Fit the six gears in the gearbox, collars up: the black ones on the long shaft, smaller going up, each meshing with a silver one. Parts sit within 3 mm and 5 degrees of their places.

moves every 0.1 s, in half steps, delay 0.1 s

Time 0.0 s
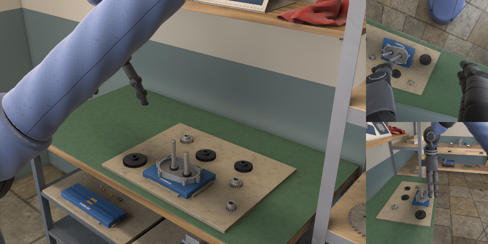C528 R441633550500600500409500541153t500408677i515590678m485590678e489527453

R498498499
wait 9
B495502500
B483506500
R493494496 B469510500
B457514500
B452516500
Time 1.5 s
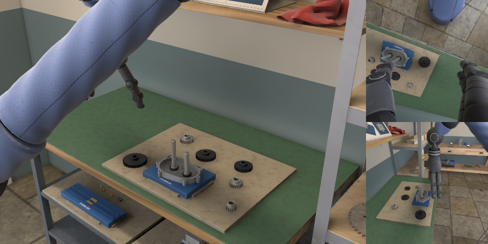C528 R435633544499600499409500541153t500408677i515590678m485590678e480527443

B453515500
B462512500
B475508500
hold
hold
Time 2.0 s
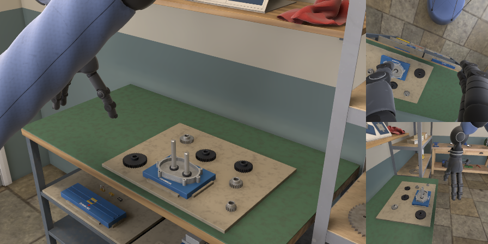C528 R421632528500600500409500541153t500408677i515590678m485590678e469527432

hold
hold
hold
hold
hold
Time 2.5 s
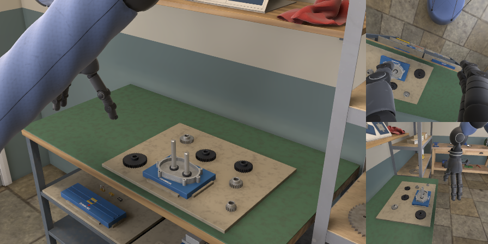C528 R421633528500600500409500541153t500408677i515590678m485590678e469527431

hold
R501506504500494500500t500506500i500494500m500494500
R505512509500488500500t500512500i500488500m500488500
R509522516500484500500t500511500i500489500m500489500
R514528521500480500500t500509499i500490499m500490499
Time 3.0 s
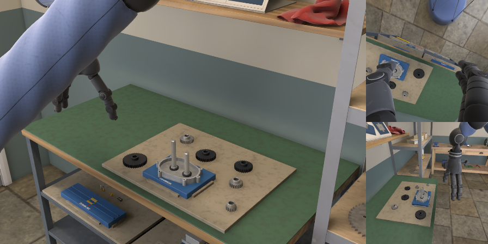C528 R423635530499600499407500536141t500418677i515580679m485580679e470528433

R517532522502476499500t500507499i500489499m500489499
R517534522502474499500t500506500i500489500m500489500
R515534523501474498500t500506500i500488500m500488500e504512522
R515534523501476498500t500507500i500488500m500488500e503510524
R515534523500476500500t500508500i500488500m500488500e504514524
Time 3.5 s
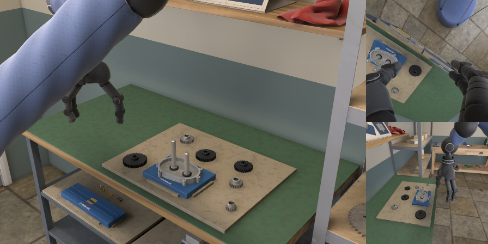C528 R428644537500600500401500514112t500429677i515563678m485563678e471532440

R517534522500474500500t500508500i500488500m500488500
R517534524502474499500t500509500i500488498m500488498
R517534522502476499500t500509500i500488493m500488493e519534524
R517532522502476499500t500510500i500488487m500488487e528548526
R517534522502476499500t500510500i500487485m500487485e521542525
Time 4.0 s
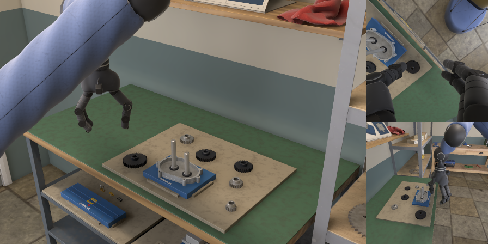C528 R433655544499600499401499488075t500444677i515541671m485541671e474538446

R515534523502474499500t500510498i500495492m500495492
R515532523501474498500t500512490i500497495m500497495
R515532525501476498500t500512485i500498498m500498498
R517534524500476500500t500512485e515536525
R517536522500474500500t500507496i500498499m500498499e523550523
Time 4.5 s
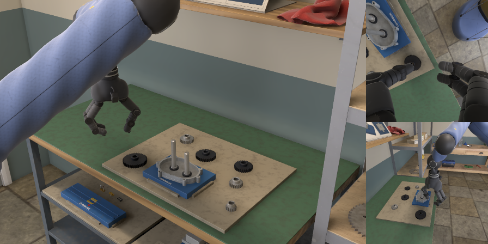C528 R438664550500600500405500467049t500462664i515533660m485533660e475544453

R518534522502476499500t500506501i500493497m500493497e518544522
R517532522502476499500t500497501i500499500m500499500e508528523
R515532523502476499500t500499497i500501501m500501501
R513534523502474499500t500499498i500500501m500500501e509534525
R517534524502474499500t500508497i500494498m500494498e517548522
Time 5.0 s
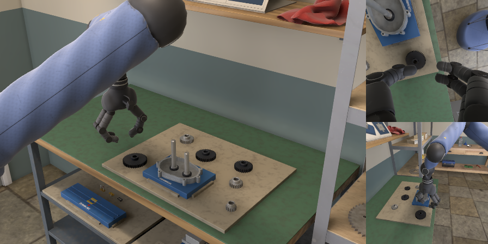C528 R443674556500600500416499446043t500465660i515530660m485530660e478552460

R518534522502476499500t500500499i500500499m500500499e513544523
R518534522502476499500t500499499i500503501m500503501
R513532523501476498500
R512528520501478498500e506532521
R507522511500486500500e514540513
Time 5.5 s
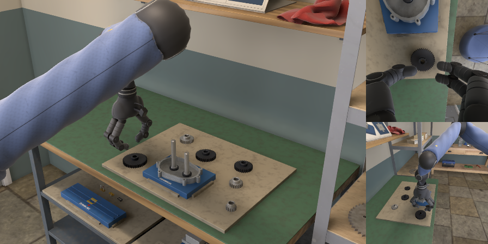C528 R448684563500600500430500428042t500467659i515531660m485531660e479560465

R505516505500494500500e514536506
Re509522504
hold
hold
hold
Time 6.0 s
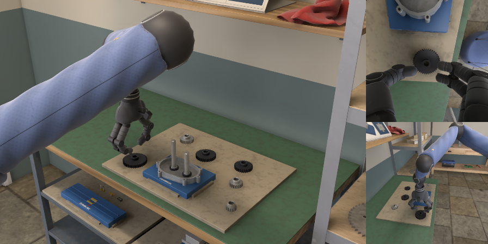C528 R449687564500600500434500425042t500467659i515531660m485531660e481565466

hold
R498498499
hold
R495496497
R495494497
R495494497
hold
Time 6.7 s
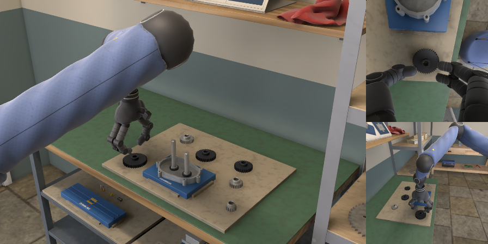C528 R449687564500600500433500425042t500467659i515531660m485531660e481564466

hold
hold
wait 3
R501534502t500510500i500491500m500491500
R502566506t500514500i500488500m500488500
R501558504t500512500i500488500m500488500
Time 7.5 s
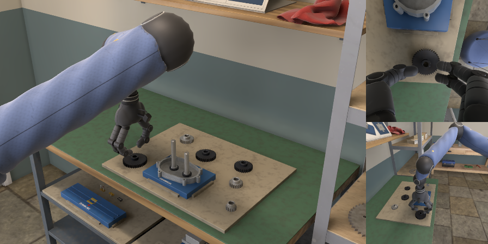C528 R449694564500600499434499425027t500475659i515524660m485524660e482569468

R499520502502500499500t500508500i500489500m500489500
Rt500493500i500495500m500495500
Rt500494500i500499500
Rt500502497i500496497m500497498
Rt500513494i500490495m500491495
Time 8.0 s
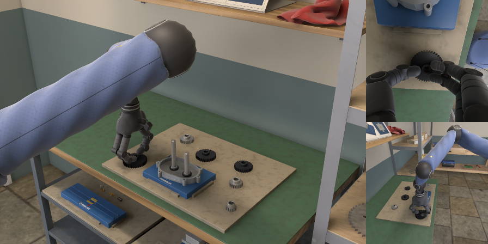C528 R449697564500600500434500425015t500478657i515516660m485514659e482570469

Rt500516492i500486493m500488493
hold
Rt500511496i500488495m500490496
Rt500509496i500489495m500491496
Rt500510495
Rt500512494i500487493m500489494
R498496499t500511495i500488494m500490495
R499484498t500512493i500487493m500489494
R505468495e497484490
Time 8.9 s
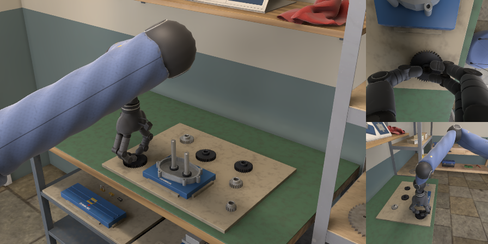C528 R449695564500600500434500425014t500478658i515515661m485514660e482570468

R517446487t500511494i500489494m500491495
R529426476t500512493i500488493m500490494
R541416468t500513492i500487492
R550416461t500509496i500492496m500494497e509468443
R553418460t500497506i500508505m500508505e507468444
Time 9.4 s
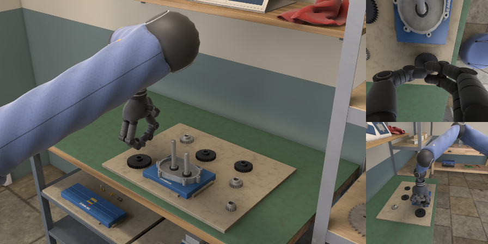C528 R458678558500600501434501425000t500490652i515504654m485504655e484562455

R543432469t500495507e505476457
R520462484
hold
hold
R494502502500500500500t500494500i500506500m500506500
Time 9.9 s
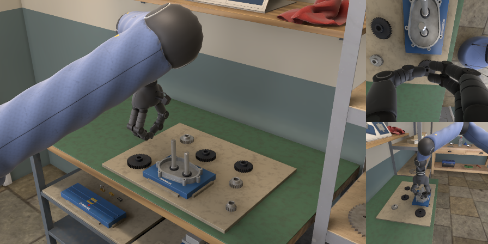C528 R464670554500600500434500425005t500486659i515513660m485513660e485558449

R490506501t500486500i500514500m500514500
R487514504t500483500i500517500m500518500
R482522509
R477530513i500507500m500507500
R473534514
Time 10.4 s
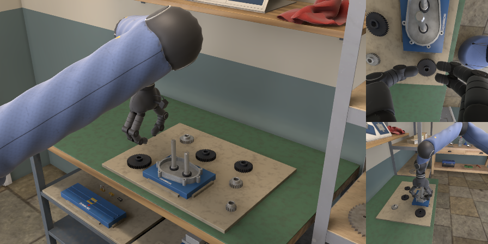C528 R460676556500600500434500425041t500468658i515531660m485531660e485560453

R469538515t500499500
R467540517
R469538517500500500500e493516533
R475532513e493514529
R478526510
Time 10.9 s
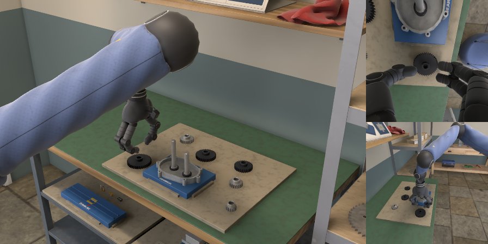C528 R454686561500600500434500425042t500467658i515531660m485531660e483564461

R483520507
R490514503
R494508500
hold
hold
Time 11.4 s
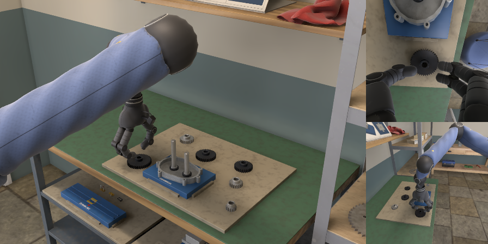C528 R452690561500600500434500425042t500467658i515531660m485531660e483566464

R498498501
hold
hold
R498496499
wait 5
R496496501
hold
hold
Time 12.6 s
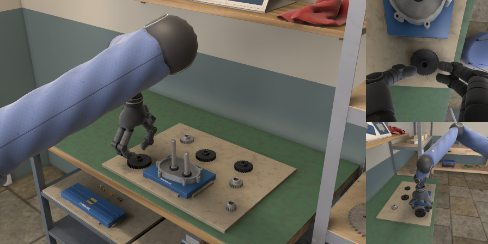C528 R452690562500600500434500425042t500467658i515531660m485531660e483566464

hold
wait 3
R505522503499500498500t500509500i500492500m500491500
R510544506t500513500i500488500m500488500
R507538504t500511500i500488500m500488500
R502512501t500508500i500488500m500488500
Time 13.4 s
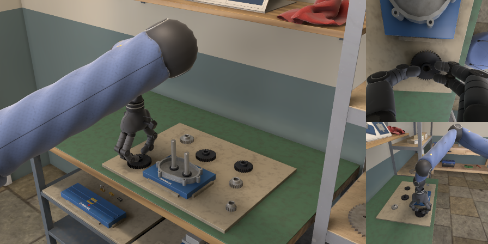C528 R453697563500600499434500425021t500478659i515521660m485521660e483570466

R498498499t500506500i500495500m500495500
Rt500499500i500495500m500500499
Rt500500497i500497498m500495497
Rt500504495i500494496m500491495
Rt500506495i500494496m500491496
Rt500509496i500492497m500489496
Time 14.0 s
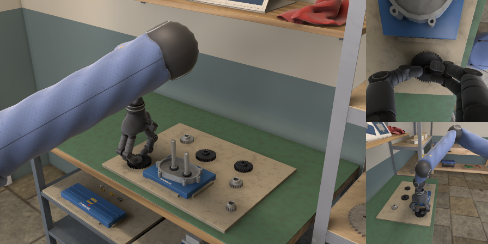C528 R453697563500600500434500425014t500479658i515515660m485517660e484570466

hold
Rt500510495i500492496
Rt500511494i500491495m500488494
Rt500513493i500489494m500486493
R498496499
R499484498t500512494i500490495m500487494
R501468498
R509448489t500512493m500487493e499476482
R519430480t500514492i500489493m500486492e502468468
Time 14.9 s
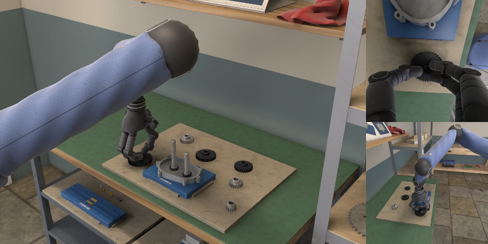C528 R455692562500600500434500425014t500479659i515514661m485516661e483567464

R532414473t500513492m500487492e506468455
R537408469i500490493e505468451
R539408469e503468451
R541408468e502468454
R546414464e503472451
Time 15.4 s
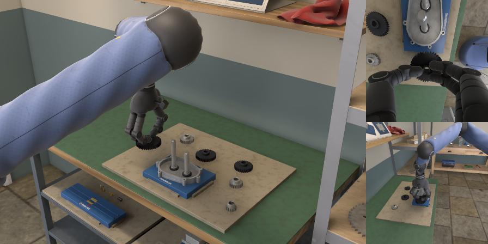C528 R465669554500600500434500425014t500479659i515514660m485516661e485558449

R550426461e505478451
R553448458e510492454
R555470458e513502457
R550488461e513508463
R540494466e510508470
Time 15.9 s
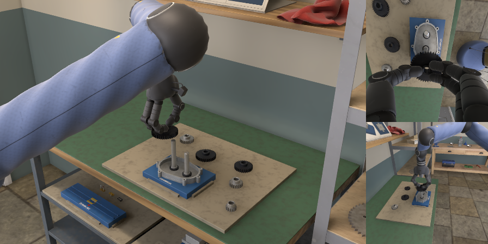C528 R480659544500600500434500425014t500479659i515514660m485516661e488556436

R525502479e508510483
R509506489e507512496
R499502498e505508503
Re503506503
R498494499
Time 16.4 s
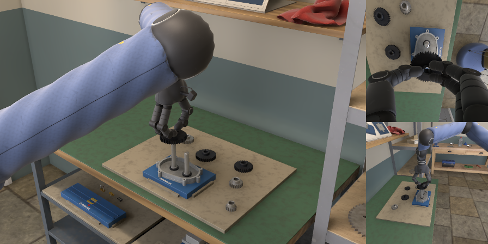C528 R483660541500600500434500425014t500479659i515514660m485516661e489557433

hold
hold
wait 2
R496496501
R498496507501500502500
R498498507
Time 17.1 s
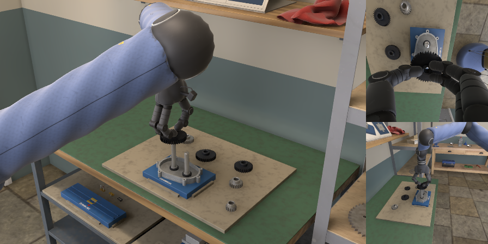C528 R483661541500600500434500425014t500479659i515514660m485516661e489557434

R497500503
R496504499
R496504499
R498506499
R498506499
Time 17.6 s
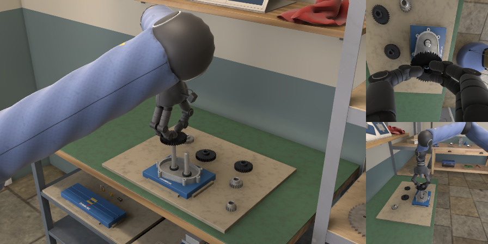C528 R483663542499600500434500425014t500479659i515514660m485516661e489559435

R498504499
hold
hold
hold
R498500499
R498512499
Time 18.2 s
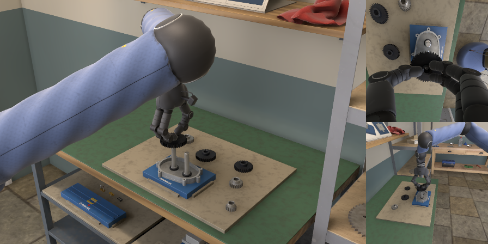C528 R483665542499600500434500425014t500479659i515514660m485516661e490560435

R498526499
R498532499
R498534499
R498534499
R498536499
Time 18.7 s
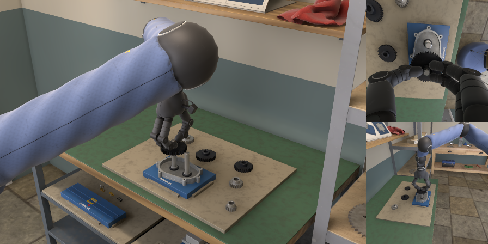C528 R483673542499600500434500425014t500479659i515514660m485516661e492564436

R498536499
R498534499
R498534499
R498528499
R498522499
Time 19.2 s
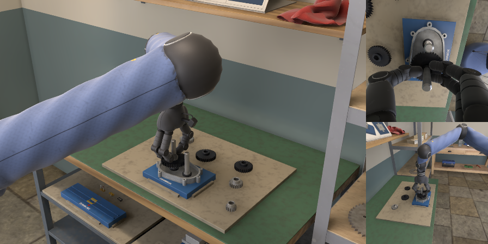C528 R483684542499600500434499425014t500479659i515514660m485516661e494570438

R498510499
R498500499
R498498499498502501500
hold
hold
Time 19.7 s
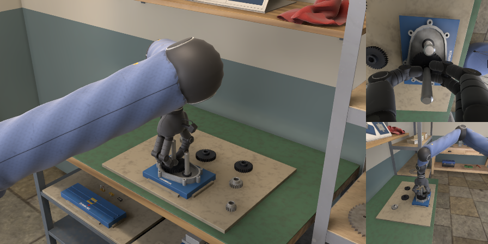C528 R483687542499600499433499426014t500479658i515514660m485516661e494571438

Rt500507496i500494497m500493496
R498496499t500500501i500499500m500499500
R498494499t500498500i500502500m500501500
R498492499t500497500i500503500m500503500
R498492501t500495500i500505500m500505500
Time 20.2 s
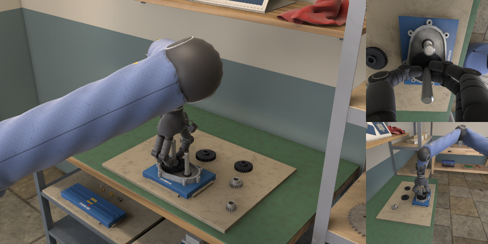C528 R483687542499600499433499426015t500478659i515515660m485517661e494571438

R498488501t500491500i500512500m500511499
R498478499t500489501i500515500m500513499
R501466496t500493501
R512456482t500497500
R524452468e503486464
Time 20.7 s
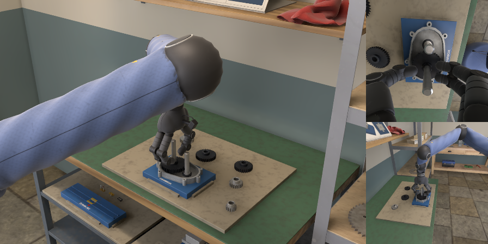C528 R484682542499600499433499426042t500467659i515530660m485531661e494569436

R531460462
R535470461
R543484453
R553494442499498498500
R562508431e516524438
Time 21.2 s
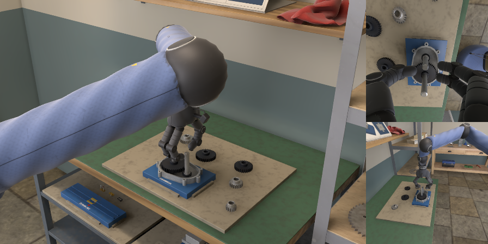C528 R495675531499600499433499426043t500466659i515532660m485532661e496569422

R565520428e514526438
R565528428
R564532431
R563532429
R563532429499500498500e511540441
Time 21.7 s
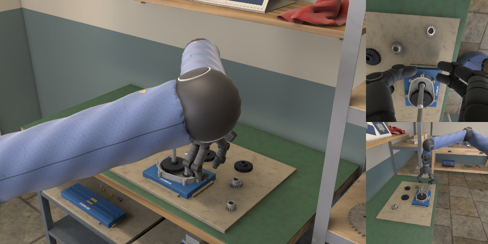C528 R512682512499600500434499425043t500466659i515532660m485532661e500579404

R557526437e507532450
R546522448e505530459
R528518467e504522478
R514514482
R504506493
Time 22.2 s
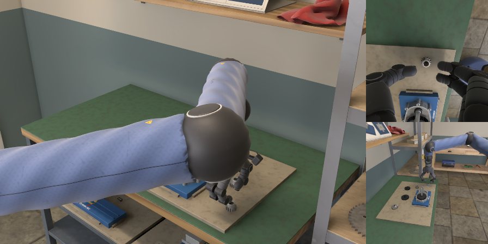C528 R525689499499600500434500425043t500466659i515532660m485532661e501585395

hold
hold
hold
hold
R495522505t500510500i500491500m500491500
R493542512501500498500t500514500i500488500m500487500
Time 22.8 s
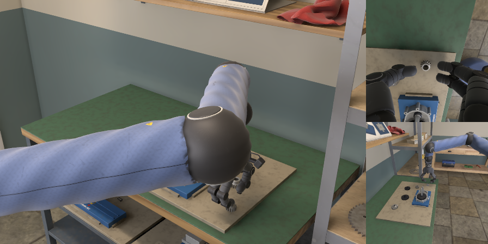C528 R525691499500600500434500425039t500469659i515530661m485530661e501586395

R494536510i500487500m500487500
R497512503t500508500i500488500m500488500
Rt500506500i500494500m500494500
Rt500505499i500495499m500495499
Rt500497498i500498498m500497498
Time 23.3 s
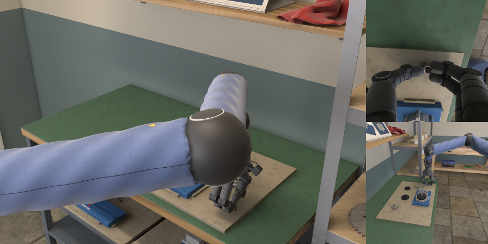C528 R525697500501600500434501425011t500483659i515515661m485516661e502587396

Rt500500496i500494496m500494496
Rt500504495i500492495m500492495
Rt500506496i500494497
Rt500510496i500492498m500491497
Ri500491497
